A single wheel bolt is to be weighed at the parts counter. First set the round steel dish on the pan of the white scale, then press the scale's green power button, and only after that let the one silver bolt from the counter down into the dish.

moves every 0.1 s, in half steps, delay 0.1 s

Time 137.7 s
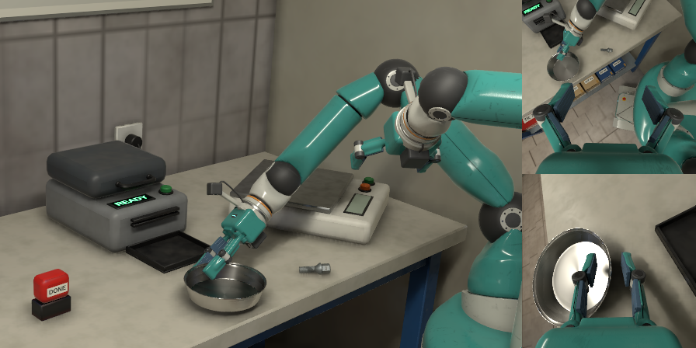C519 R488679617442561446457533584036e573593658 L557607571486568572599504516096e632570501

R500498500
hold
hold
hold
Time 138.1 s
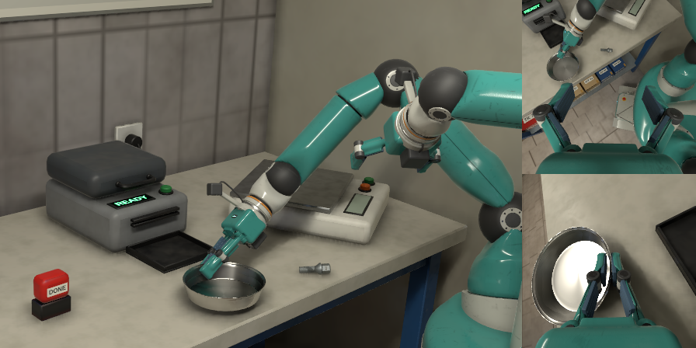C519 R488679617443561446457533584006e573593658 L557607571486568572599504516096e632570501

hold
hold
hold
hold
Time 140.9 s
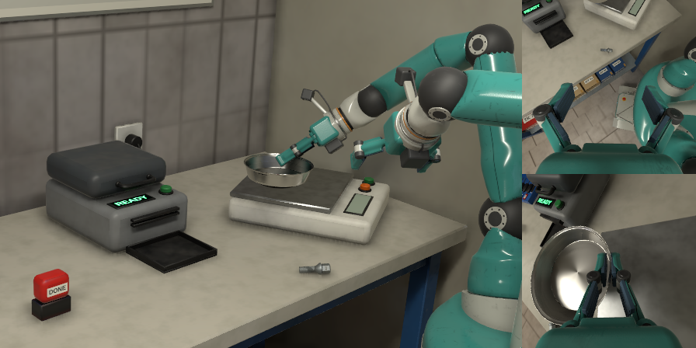C519 R527651709421562502528533590005e619575669 L557607571486568572599504516096e632570501

R543504600498524501500
R542510595500522500500
R538516583500516500500
R532520571500510500500
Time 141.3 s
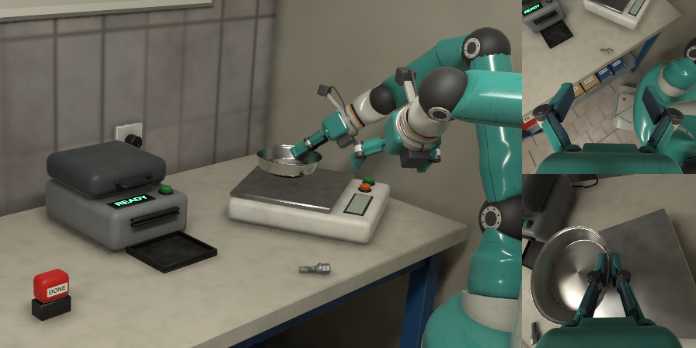C519 R535653728422562512540533586005e618577672 L557607571486568572599504516096e632570501

R521518549
R513514528
R507506512
hold
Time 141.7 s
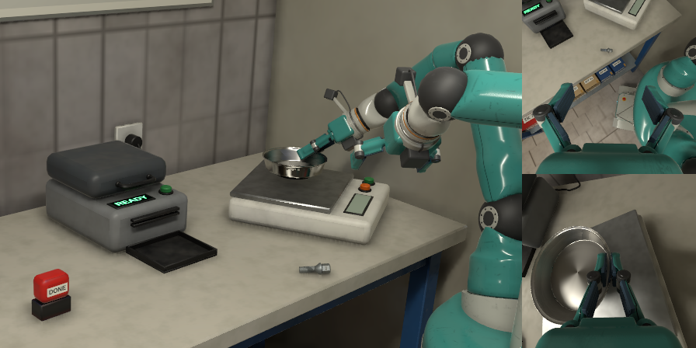C519 R539658737423562515542533585005e617581678 L557607571486568572599504516096e632570501

R502496499498502501500
hold
hold
R500506500
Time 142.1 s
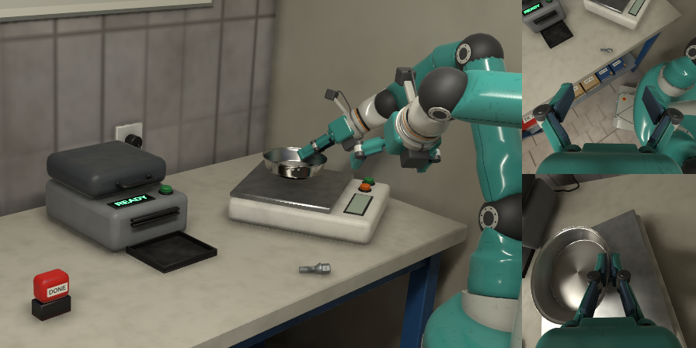C519 R539658737423562515543533584005e617581678 L557607571486568572599504516096e632570501

R500516500
R502520499
R502516499500500503530
hold
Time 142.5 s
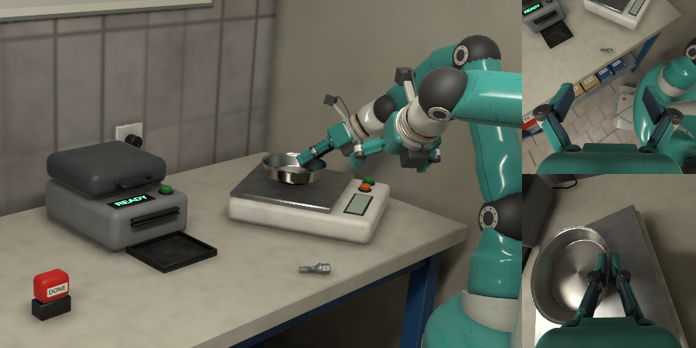C519 R539662737423561515543533584005e616583680 L557607571486568572599504516096e632570501

hold
hold
hold
hold
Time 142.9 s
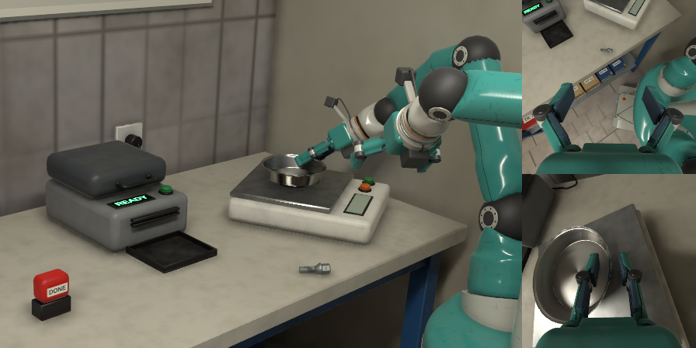C519 R539662737422561515543533584035e616583680 L557607571486568572599504516096e632570501

hold
hold
R504486499
R513470498
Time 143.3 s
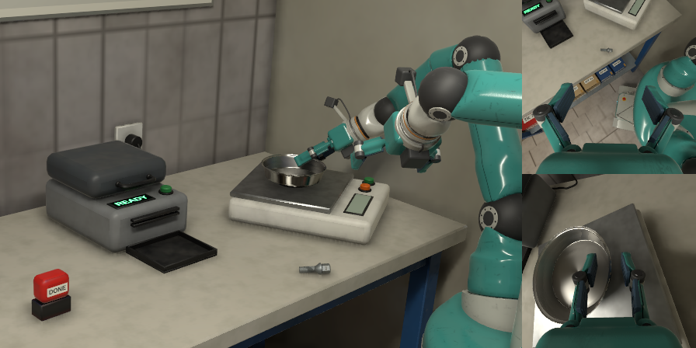C519 R539662737422561515543534584036e616583680 L557607571486568572599504516096e632570501

R525448497
R538436495502500499464
R559440496508500494500
R578456498516498488500
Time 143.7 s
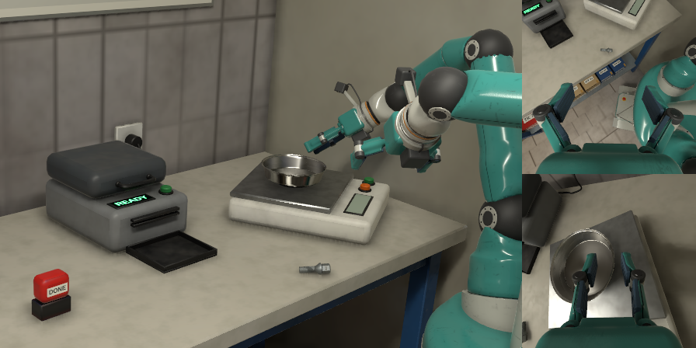C519 R546651736423561516543532584036e620578674 L557607571486568572599504516096e632570501

R589480500522498486500
R596502502524498485500
R591520503522500486500
R580530504519500486500
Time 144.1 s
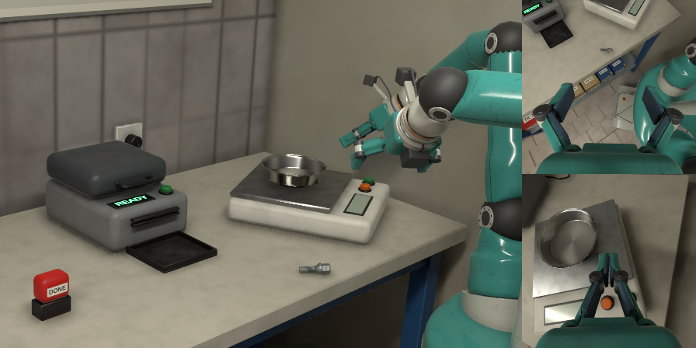C519 R566648736429565526544514589000e627572664 L557607571486568572599504516096e632570501

R561536502516500488500
R543538501511500492500
R528532502506500495500
R517524503
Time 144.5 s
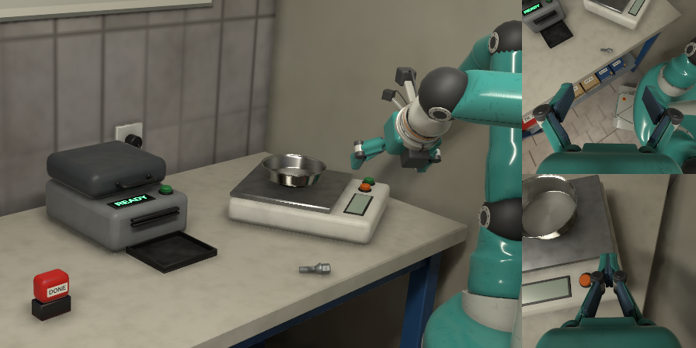C519 R578657737433567533545501589000e628572663 L557607571486568572599504516096e632570501

R508512501
hold
hold
R498508497
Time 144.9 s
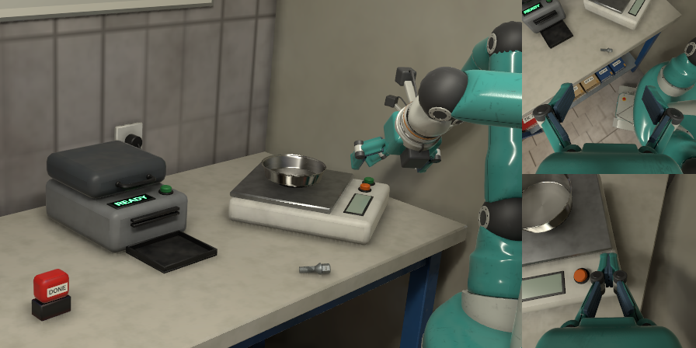C519 R579659737433567533545501589000e628572664 L557607571486568572599504516096e632570501

R498518494
R498524494
R498524494500500497500
R498520497
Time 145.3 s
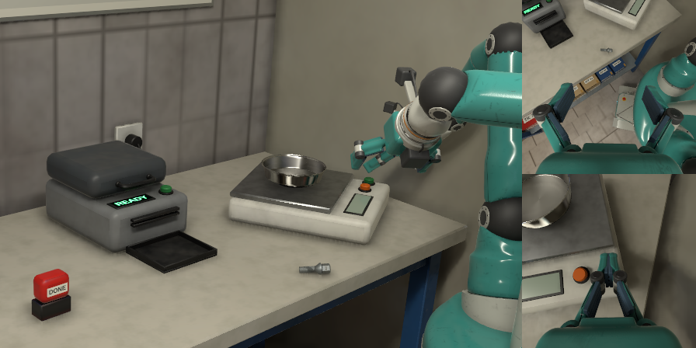C519 R579664736434567533545500589000e628573666 L557607571486568572599504516096e632570501

R499514498
R500512500
R500512500
hold
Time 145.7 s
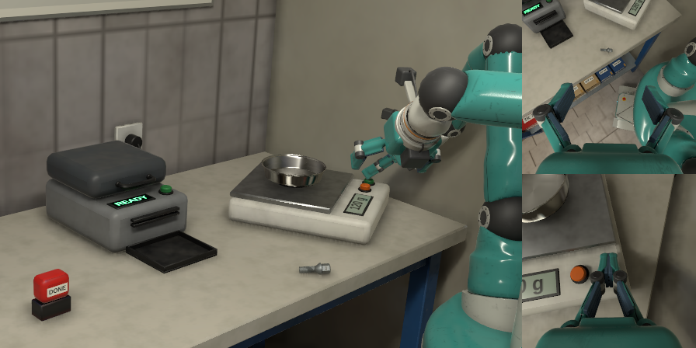C519 R578666735434568533545500589000e627574668 L557607571486568572599504516096e632570501

hold
R502484499
R498466497500500500500
R484442485507498502500
